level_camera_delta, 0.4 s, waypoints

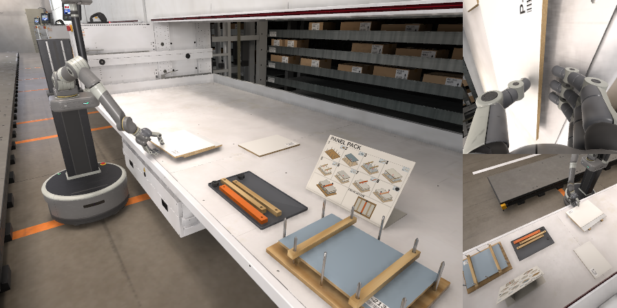R -489 739 1865, 56 71 43, -56 71 -42, 38, tips 0 -30 175, 30 31 178, 0 31 178, -30 31 178. Base. Camera 1342, -1 39 92, 100 1 0

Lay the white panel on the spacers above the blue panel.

R536502528500500500498t500499501i500497500m500497500r500497500 B500500500
